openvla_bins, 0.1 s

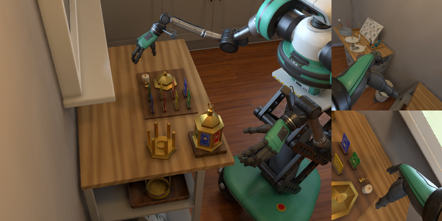R -104 -264 1906, -14 65 75, -80 37 -47, 96, tips 15 -12 123, 23 106 124, 6 106 125, -10 40 66, -21 39 60. L 246 104 1192, -79 29 54, 25 -65 71, 96, tips 15 12 123, 21 -106 124, 4 -106 125, -13 -107 122, -28 -104 102. Base. Camera 1298, -1 -72 -70

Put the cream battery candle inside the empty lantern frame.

128 131 131 128 128 128 255 128 128 128 128 126 129 128 127 128 128 128 128 128 128 128 128 128 128 128 128 128 255 128 128 128 128 128 128 128 128 128 128 128 128 128 128 128 128 128 128
